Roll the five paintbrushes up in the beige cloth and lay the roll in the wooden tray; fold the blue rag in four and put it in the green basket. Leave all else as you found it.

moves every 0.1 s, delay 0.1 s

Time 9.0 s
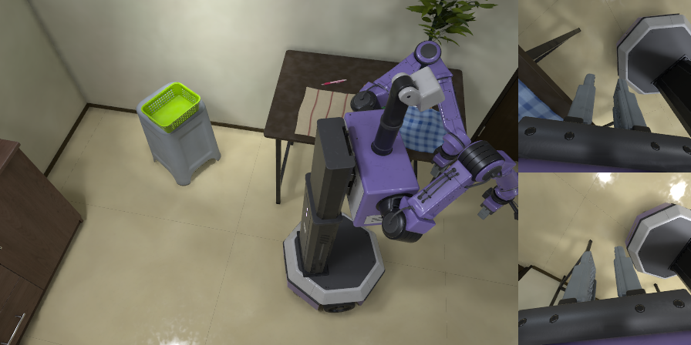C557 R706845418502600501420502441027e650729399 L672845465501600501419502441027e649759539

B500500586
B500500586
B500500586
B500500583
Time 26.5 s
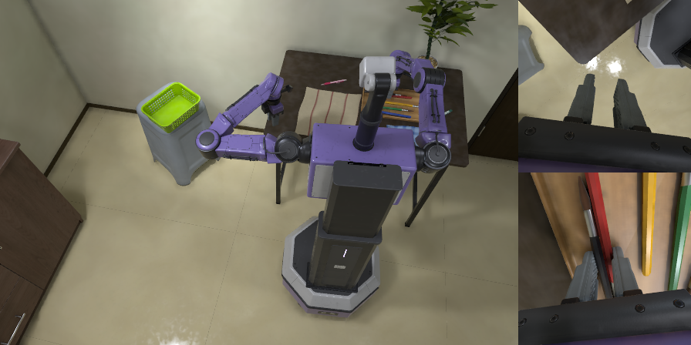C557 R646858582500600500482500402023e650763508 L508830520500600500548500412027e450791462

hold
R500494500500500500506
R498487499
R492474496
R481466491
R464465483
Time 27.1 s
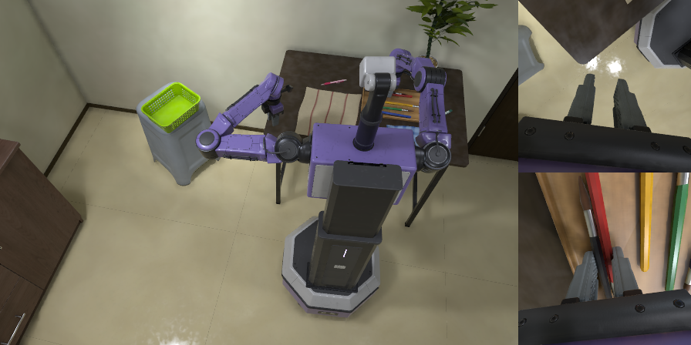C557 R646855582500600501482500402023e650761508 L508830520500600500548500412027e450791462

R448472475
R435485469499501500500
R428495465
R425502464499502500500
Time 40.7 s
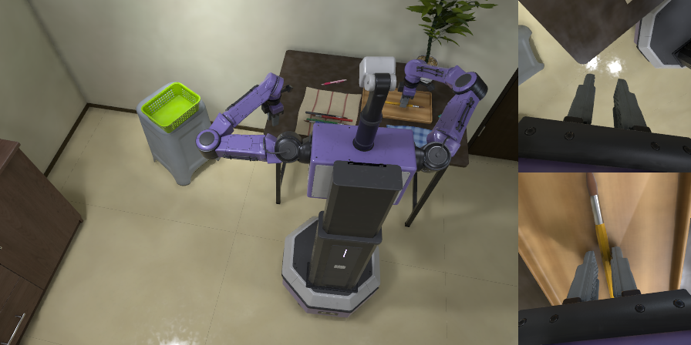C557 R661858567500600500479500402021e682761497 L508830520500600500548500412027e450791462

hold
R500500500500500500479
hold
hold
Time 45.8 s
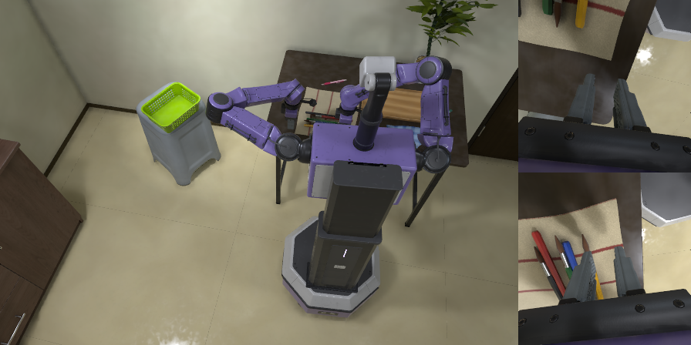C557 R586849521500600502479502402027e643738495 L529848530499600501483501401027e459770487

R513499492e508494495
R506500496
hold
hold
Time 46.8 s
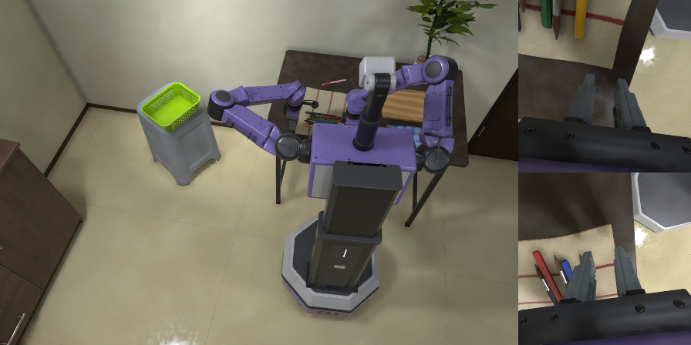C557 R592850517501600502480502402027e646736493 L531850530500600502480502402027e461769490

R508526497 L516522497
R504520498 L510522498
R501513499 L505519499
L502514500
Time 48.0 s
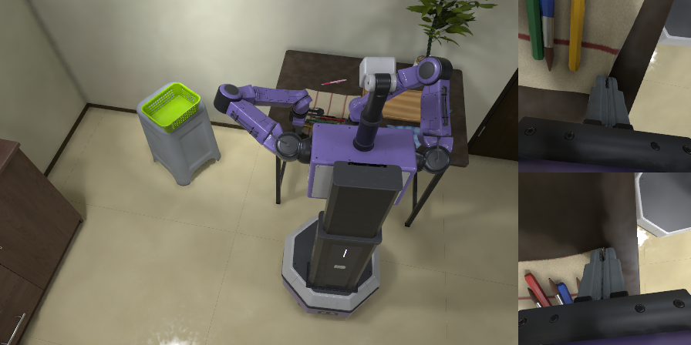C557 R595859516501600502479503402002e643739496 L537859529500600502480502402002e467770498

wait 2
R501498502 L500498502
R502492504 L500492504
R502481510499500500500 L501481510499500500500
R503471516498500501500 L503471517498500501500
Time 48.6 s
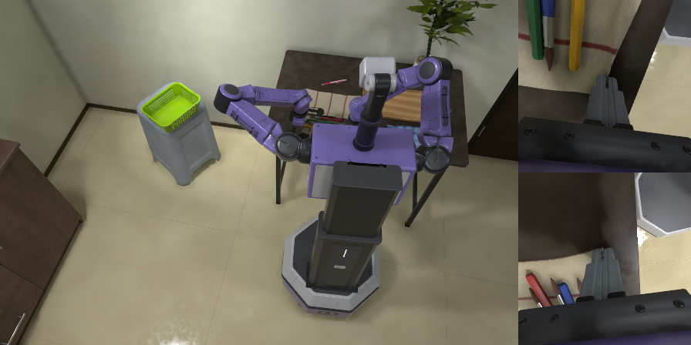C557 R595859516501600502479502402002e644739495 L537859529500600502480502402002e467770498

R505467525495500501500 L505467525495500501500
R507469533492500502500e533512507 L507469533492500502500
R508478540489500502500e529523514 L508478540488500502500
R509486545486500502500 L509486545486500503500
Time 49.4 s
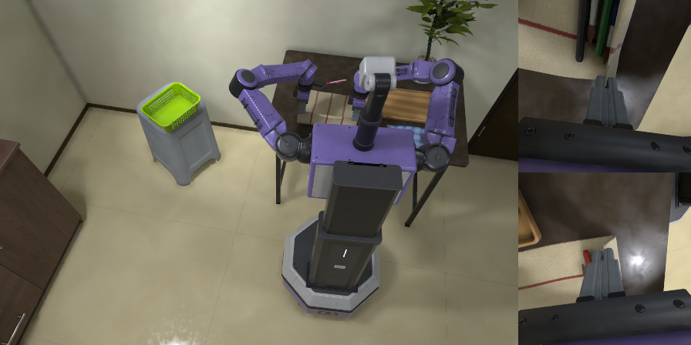C557 R600846537496598482480481404002e658750501 L541847550495598481480480404002e483763511

R507523534485500503500 L507522535485500503500
R505523527487500502500 L505522527488500502500
R503519518491500502500 L503519518491500501500
R502514511 L502513511495500501500
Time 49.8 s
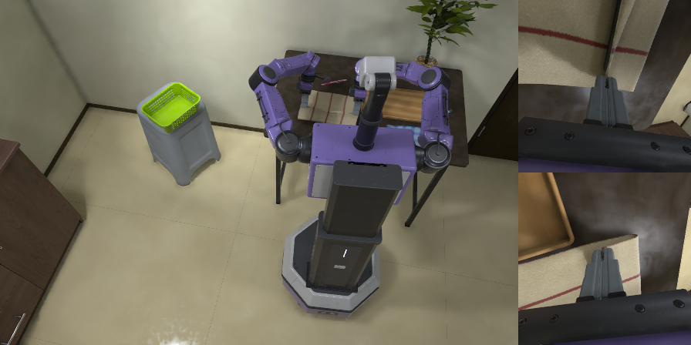C557 R603853549492593464481463409002e653765509 L545853562492593464481463409002e501770521

R501508506498500501500 L501508506
R501503502499500500517 L501504503499500501517
L500501501
R500500500 L499500500500500500500
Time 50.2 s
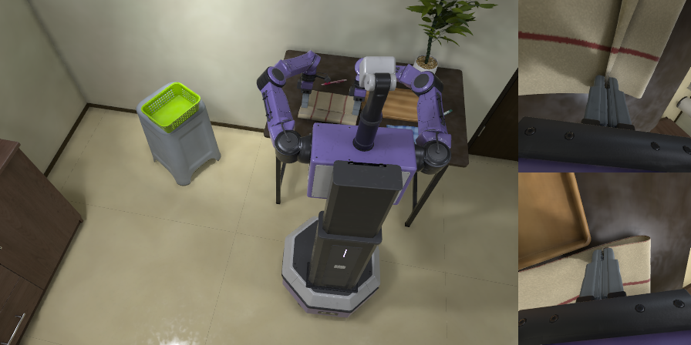C557 R603856552490591459482458411010e651772510 L545856565491591459482458411018e507774523

hold
hold
L500500500
hold
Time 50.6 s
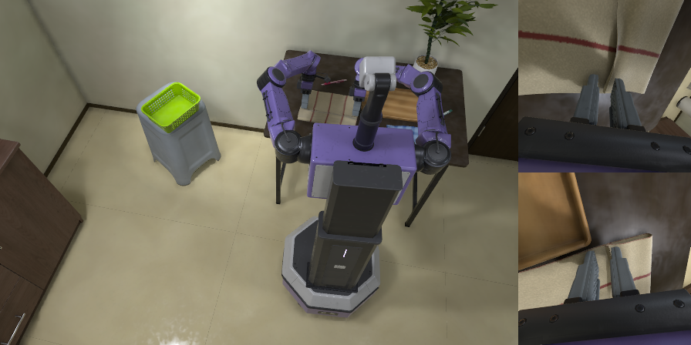C557 R603856552491591459482458411019e650772510 L545856565491591459482458411019e507774523

hold
hold
R500495502503500499500 L500495501503500500500
R501490504506500499500 L501490504506500499500
R502481509512500498500 L501481510512500497500
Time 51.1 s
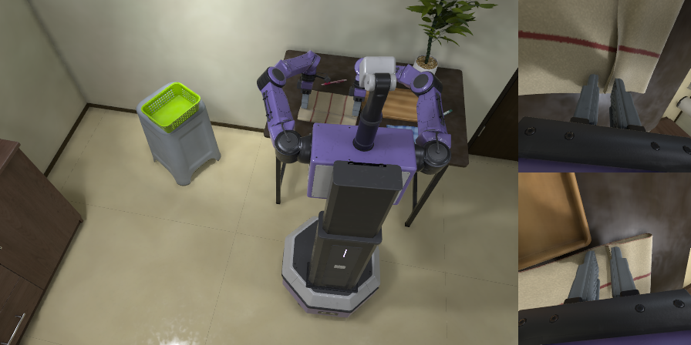C557 R603856552491591459482458411019e651772510 L545856565491591460482458411019e507774523

R503476515516501499500 L502476516516500495500
R504477525518501500500e511477493 L503477526517500493500
R505484535518502502508 L503483535516500491508
R505492543517502504500 L503492544513500490500
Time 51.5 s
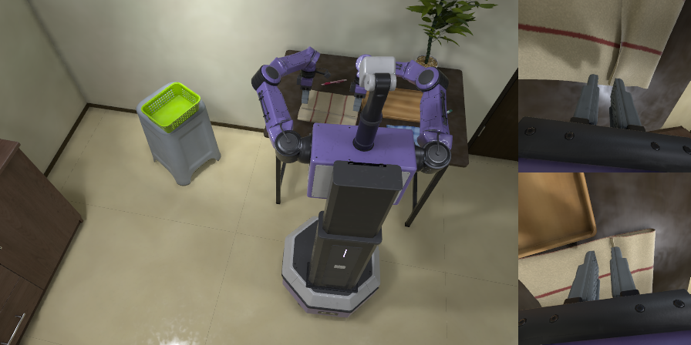C557 R604850556492596473480472406019e653763508 L546850570495596473480473406019e501769521

R506497548515503506500 L502497549512500489500
R506499549514502507500 L502500550511500488500
R506499547513502507500 L502500547510500489500
R505499538512502505500 L502500539508500491500
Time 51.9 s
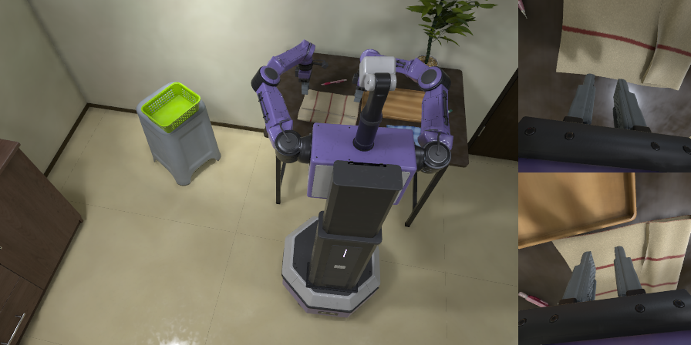C557 R606848570488599490479488403027e655764508 L547848584507599486478488403027e502772522

R504500528509502504500 L502500528506500493500
R503500516 L501500517
hold
hold
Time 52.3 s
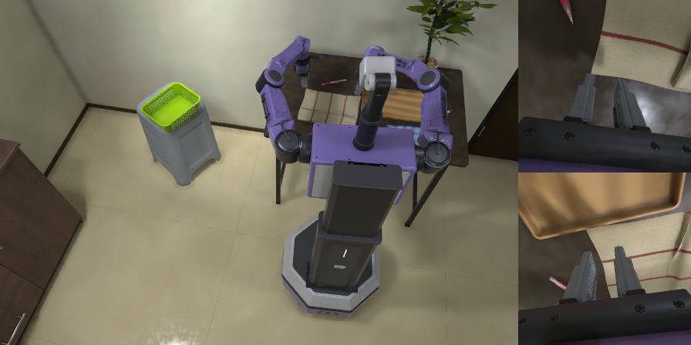C557 R608848580483599501477497403027e655767509 L548848594516599493477497403027e505776523

R500500501
hold
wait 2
R499504501500498500500 L503502499
R498509502500496500500 L507505499500501500500
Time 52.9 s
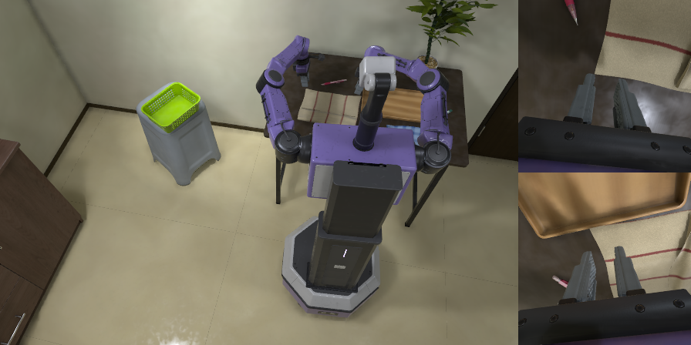C557 R608848581482598502477498403027e654767509 L548848595516598494477498403027e506776523

R497518504500493500500 L514511499500503500500
R496525505500491500500 L518516499500504500500
R497528504500492500500 L520520498500504500500
R498525503 L517522498501503500500
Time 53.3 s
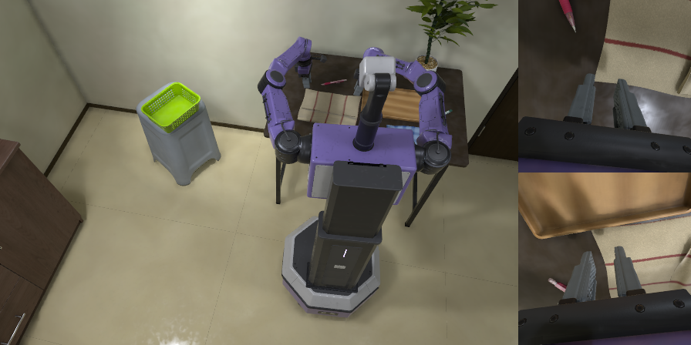C557 R608852582482598501483498401027e652772510 L551850595516598493475497403027e508778524

R499518501 L512522498
R499511500501499500500 L506519499
L502514500500501500500
L501509500
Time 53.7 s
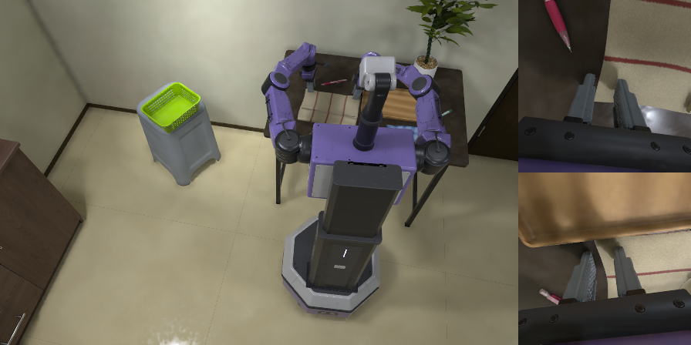C557 R607859583482598500488498401027e650777511 L556857594516599493472498404027e511782525

R500503500
hold
hold
L500504501
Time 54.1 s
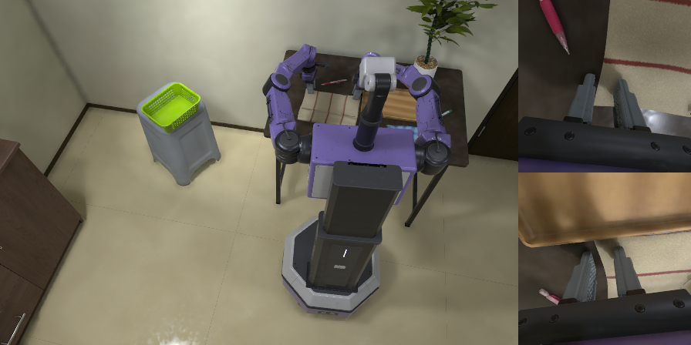C557 R607859583482598501488498401027e650777511 L556859594516599493472498404027e512783525

hold
hold
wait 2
R500503500499500500473 L500504500500500500473
hold
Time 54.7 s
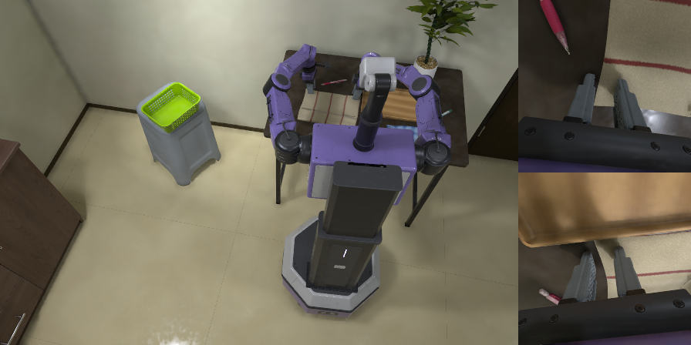C557 R607859583482598501488498401027e650777511 L556859594516599493472498404028e512783525

hold
R500503501500500500500 L499505501
hold
hold
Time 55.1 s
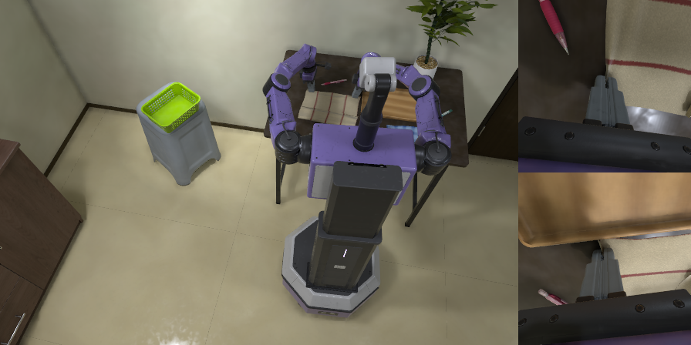C557 R607859582482598500488498401002e650777511 L556859594516599493472498404002e512783525

hold
R500497499 L499499499
R499491496 L498492496
R498478490e513480496 L497479491
R497465483 L497465484
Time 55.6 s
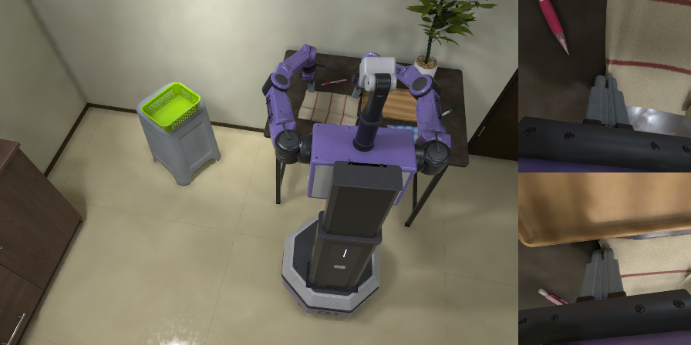C557 R607858582482598500488498401002e651776511 L556859594516599493472498404002e511782525

R495456475501500500500 L495456476501500499500
R494454469502500499500 L494455469502500499500
R493458464502500499500 L493458464502500499500
R492462460502500499500 L492461460502500499500
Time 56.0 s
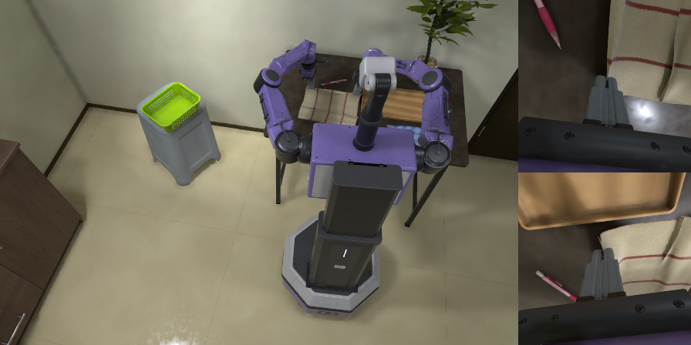C557 R605847576483598502488500401002e656764508 L554847588516599495472500404002e501774522

R492469455503500500500 L492468456502500500500
R491476451503500500500e518463477 L491475451503500500500
R490485447503500499500 L490484448503500500500
R489492445504499499500 L489491446504500499500
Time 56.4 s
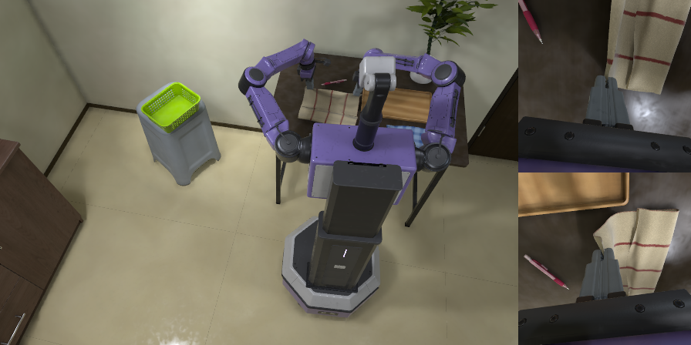C557 R602836563483598506487503401002e662750501 L551836575517599498472503404002e488765514

R490500445505499499500 L489500446505500499500
R490508445505500499500 L489509446505500499500
R490516447506500499500 L490517447505500499500
R491523448505500498500e483478485 L491522449505500499500
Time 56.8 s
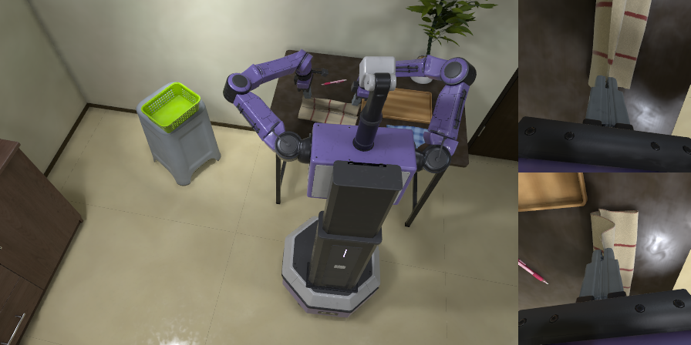C557 R598835546485598511488509401002e664740493 L547835558518598504472509404002e474764504

R490528451505500499500 L491527451505500499500
R491530452505500499500 L491530453505500499500
R491531455505500499500 L492532455505500499500
R492531457504499499500 L492532457504500499500
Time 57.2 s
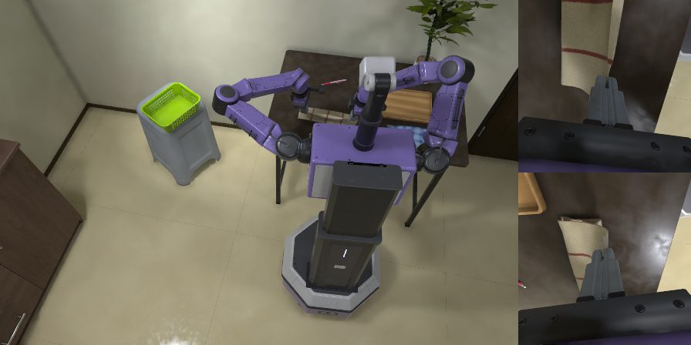C557 R595843530486598517488515402002e656733489 L544842543519598510472515405002e464769494

R493530463504499499500 L493530463504500499500
R495527470504500499500 L495527470504500499500
R497522479e445493480 L497521479
R499515486502500500500e461497485 L499514486503501499500
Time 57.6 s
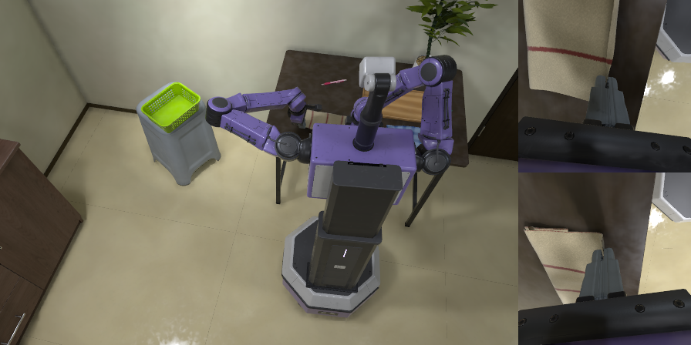C557 R592852518488597522489520403002e637728484 L541852530521597514473520406002e458776486

R500509492e480500492 L499508493
R501504496500500500517e491500496 L500503497501500500517
R500501498500500500500e497500499
R499500500e499500500
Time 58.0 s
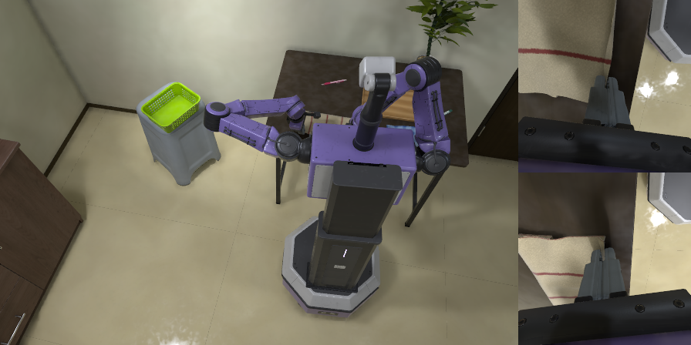C557 R591856514488597523488522403018e627727480 L540856527522596517472522407016e456778484

Re500500501 L500500500
hold
hold
hold
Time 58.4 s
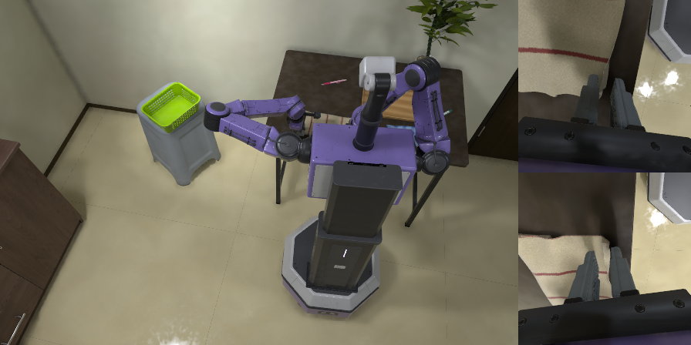C557 R591856514488597523488522403019e627727480 L540856527521596517473522406019e456778484

R500494499499500500500 L500494499498500500500
R501488499497500501500 L498487500496500501500
R502479501494501501500 L496476507493499504500
R505474505491501500500 L493470516490498507500
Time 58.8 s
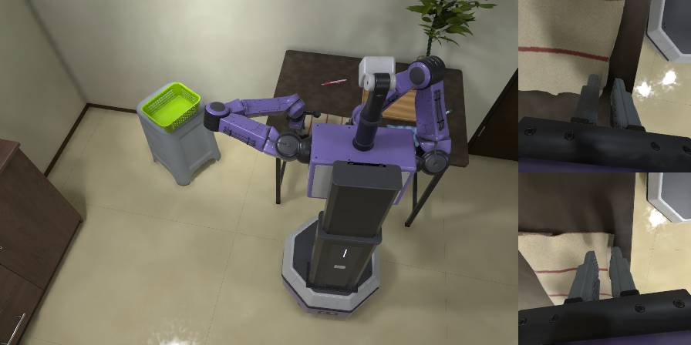C557 R591854514488597522488521403019e630727481 L540854527521597514473520406019e456777484

R508476517489503498500 L489469536488496511500
R510483529489504496540 L487475553488495514540
R512491540490505494540e532528525 L486485563491495514540
R512496546491505493540 L488495563494496511540
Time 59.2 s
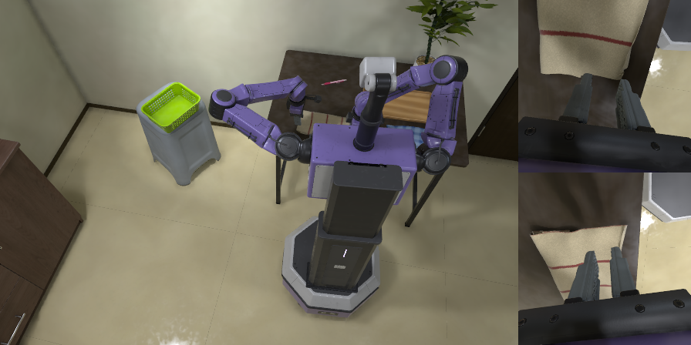C557 R594847519490599512485510402033e651731488 L537845538508600503475505403049e462770491

R513498548492506493532 L491503549497497507521
R512498546493506493500 L494506534
R509498537495505495500 L496505518
R506498527496503496500 L498503508
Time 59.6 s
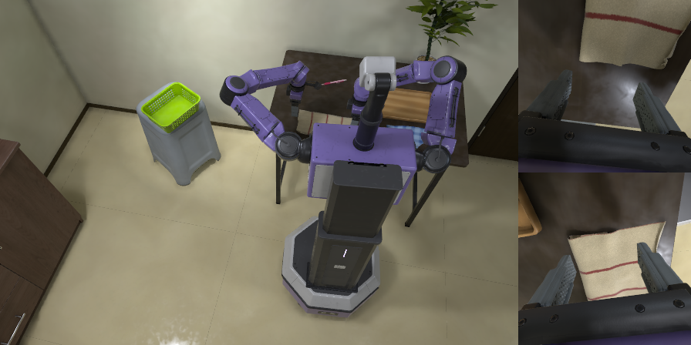C557 R598846534497600503480502402080e655740495 L535845553500600499478499402080e472764502

R504499515
hold
R501500502
hold
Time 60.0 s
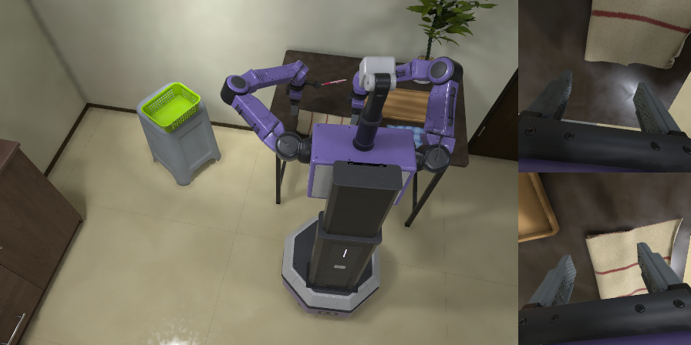C557 R599846539500600500478500402080e654743498 L534846555500600500478500402080e473765503

hold
R503504500 L504503499
R506508499 L509507499
R510518497 L515515498
R511525497 L518523498
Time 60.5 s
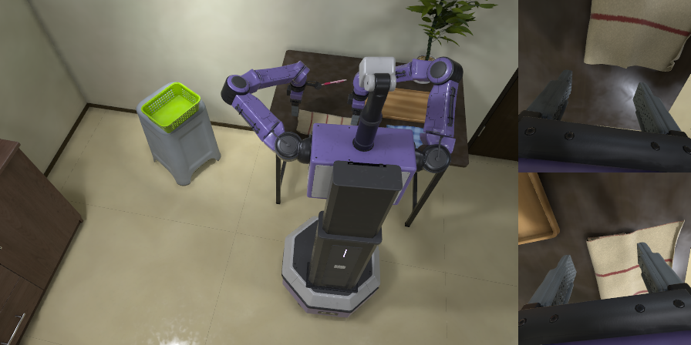C557 R600847539500600500478500402080e654743498 L536847554500600500478500402080e474765504

R509530497 L516529498
R506529498 L511530498
R502522499e497511508 L505524499
R501514500e498508506 L502516499e501510504
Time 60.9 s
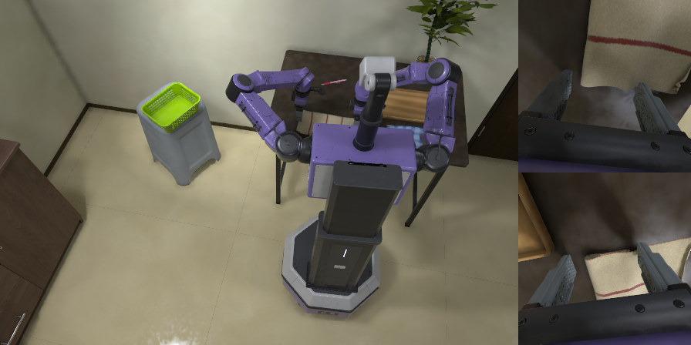C557 R603856539500600500478500402080e654746500 L540856554500600500478500402080e478767508

R500507500e500505503 L500508500
Re500502501
hold
L500500500
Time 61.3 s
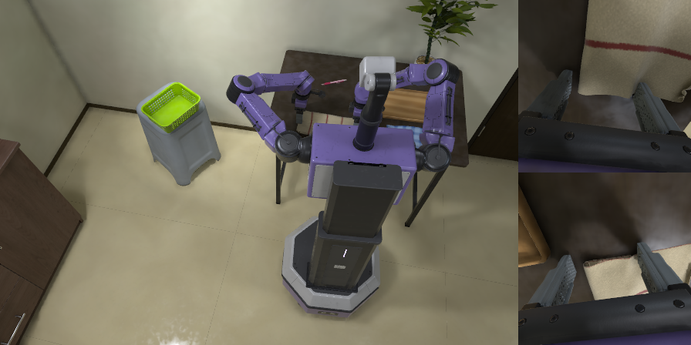C557 R603859539500600500478500402080e654748501 L541859554500600500478500402080e478770509

R500500500500500500460 L500500500500500500460
R500500500500500500460 L500500500500500500460
R500500500500500500460 L500500500500500500460
R500500499500500500490 L500500500500500500490
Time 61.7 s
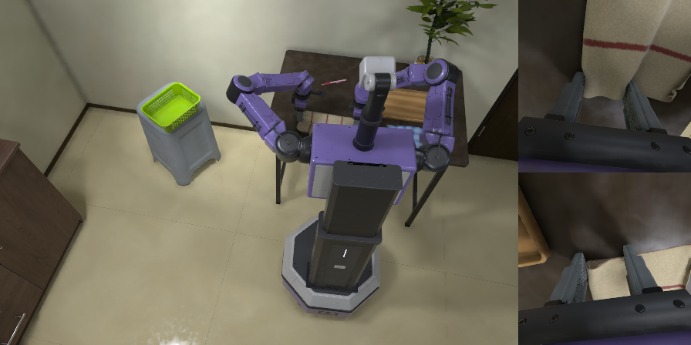C557 R603859539500600500478500402040e654748501 L541859554500600500478500402041e478770509

R500500499500500500490 L500500500500500500490
R500500500500500500490 L500500500500500500490
R500500500500500500490 L500500500500500500490
R500500500500500500490 L500500500500500500490
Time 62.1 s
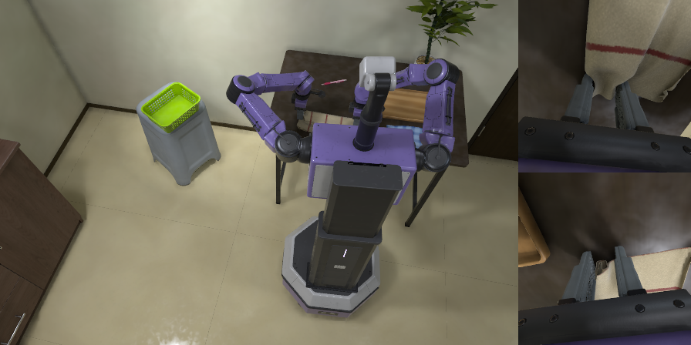C557 R603859539500600500478500402019e654748501 L540859554500600500478500402031e478770509

R500500500500500500490 L500500500500500500490
R500500500500500500491 L500500499500500500490
R500500500500500500497 L500500499500500500490
L500500500500500500493
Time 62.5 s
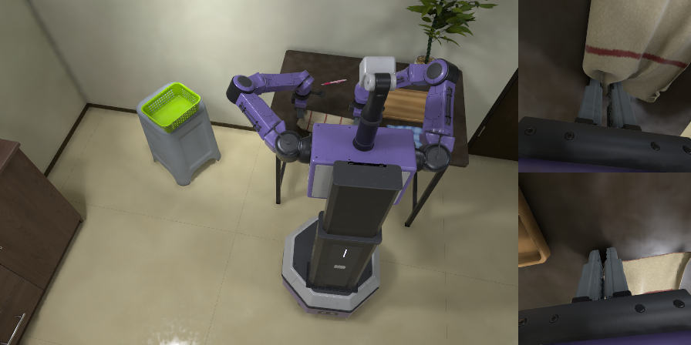C557 R603859539500600500478500402005e654748501 L541859554500600500478500402013e478770509

hold
hold
hold
R500500500500500500496
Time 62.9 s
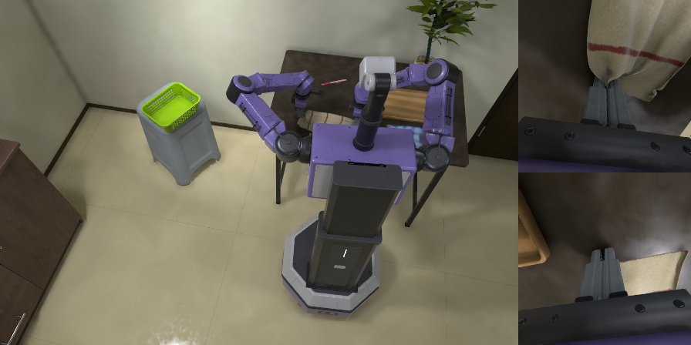C557 R603859538500600500478500402004e654748501 L541859554500600500478500402006e478770509

hold
R500500500500500500503
hold
hold
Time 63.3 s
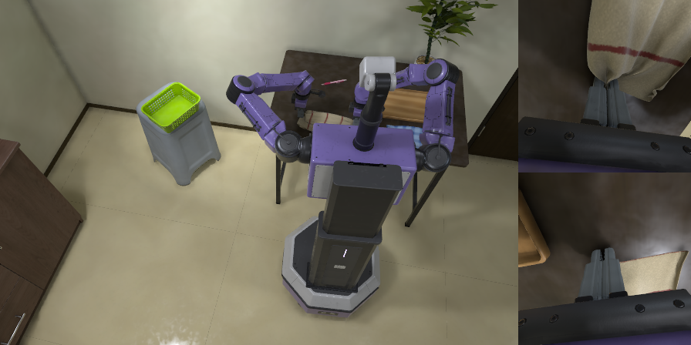C557 R603859538500600500478500402004e654748501 L541859554500600500478500402006e478770509

hold
L500500500500500500490
hold
hold
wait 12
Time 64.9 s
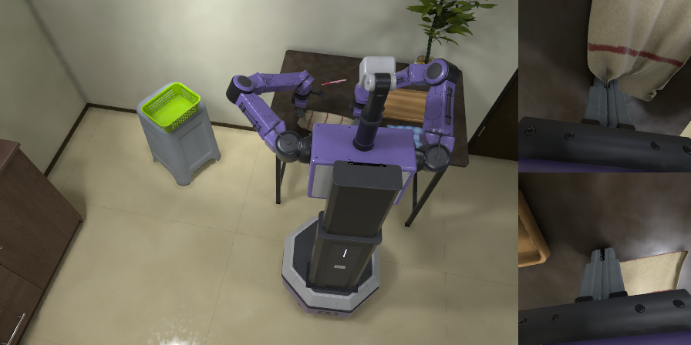C557 R603859538500600500478500402004e654748501 L541859554500600500478500402005e478770509

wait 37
R500500500500500500505
hold
hold
hold
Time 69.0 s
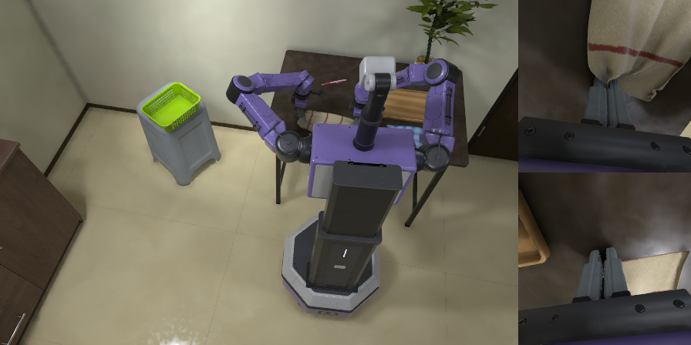C557 R603859538500600500478500402008e654748501 L541859554500600500478500402005e478770509

R500500500500500500495
hold
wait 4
R500497500 L500497500
R499493500 L501493500
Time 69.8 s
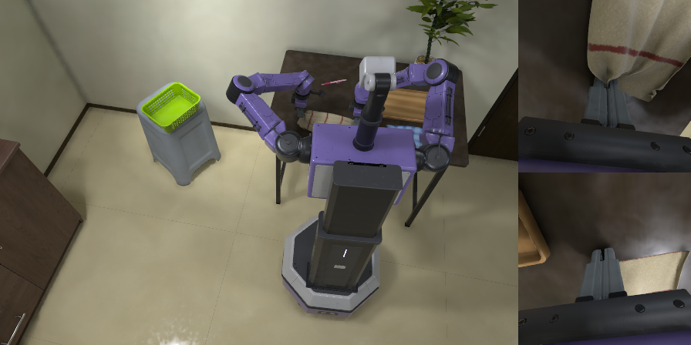C557 R603859538500600500478500402003e654748501 L541859554500600500478500402005e478770509

R498484501 L502484501
R498475502 L503475502
R499466505 L504466504
R500463506 L503463505
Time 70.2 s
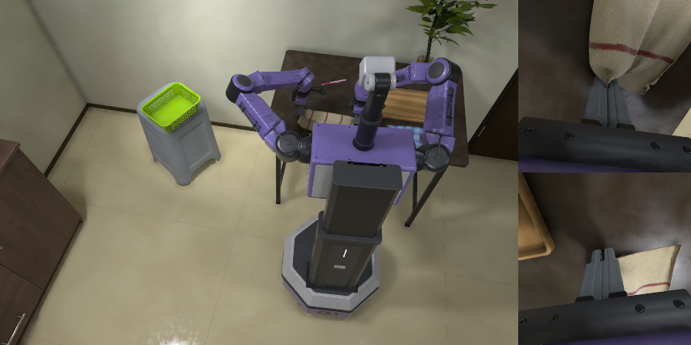C557 R603854539500600500478500402003e654746500 L541854554500600500478500402005e478768508

R500467507 L503467505
R500475505 L502475505
R500485503 L501485503
hold
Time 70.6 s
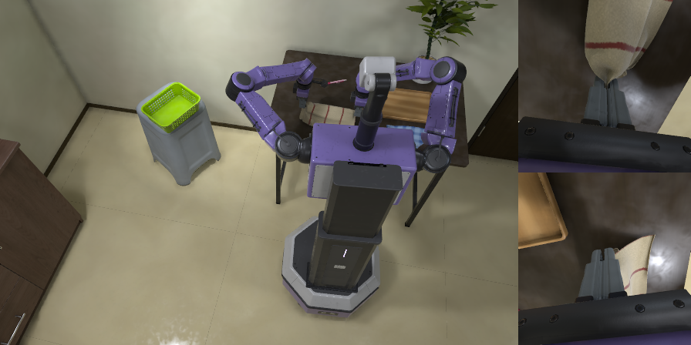C557 R603844541500600500478500402003e656742497 L542844556500600500478500402005e478764507

hold
hold
hold
hold
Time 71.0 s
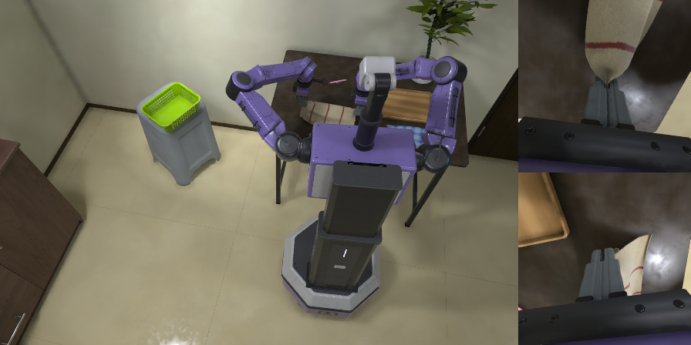C557 R603843541500600500478500402003e657741496 L542843556500600500478500402005e478763507

hold
R507499504501500500500 L508499503501500500500
R517498508502500500500 L517498507502500500500
R535496516504500499500e524500494 L535497515504500499500
R551495523506499499500 L551495521506499499500
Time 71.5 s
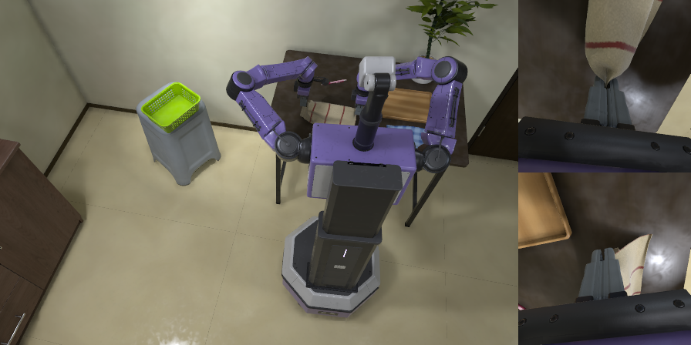C557 R604842542500600501478501402003e658741496 L544842557500600501478501402005e479763508

R564494529508499498500 L564494526508499498500
R570494532509499498500 L571493529509499498500
R573493533509500498500 L574493530510499498500
R573493533509499498500e541507484 L574493530510499498500
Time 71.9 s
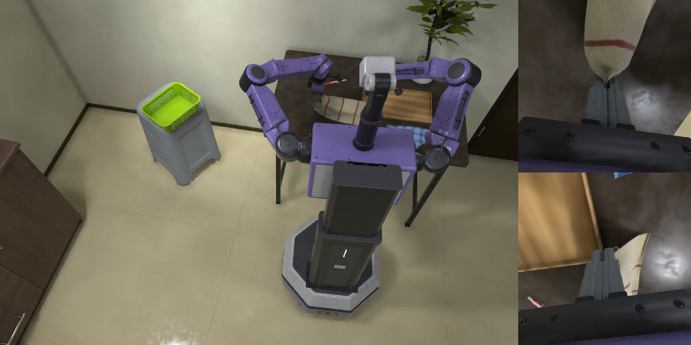C557 R622841549501600508479508403003e669741492 L561841563501600507479507403005e493763516

R573493533509499498500e540510484 L575492531510499498500
R574493533509499498500e538512484 L575492531510499498500
R574493533509500498500e534513484 L575492531510499498500
R573492533509500498500e532515485 L575492530510499498500
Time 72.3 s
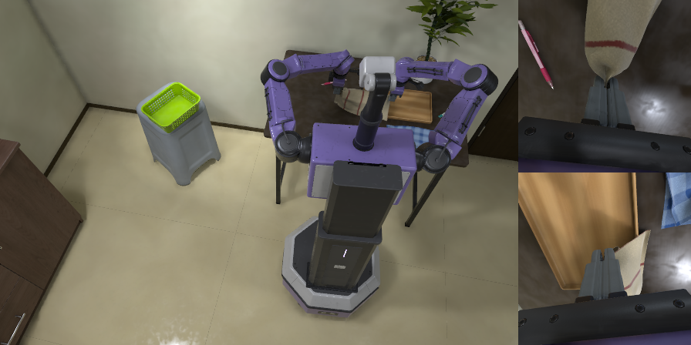C557 R645839559503598518480518404003e681744486 L585839572503599517480517403005e513764522

R573492533509500498500 L575492530510500498500
R572493533509499498500 L574493530510500498500
R565500529509499498500 L566499526510500498500
R554508522508499498500 L555507520509499498500
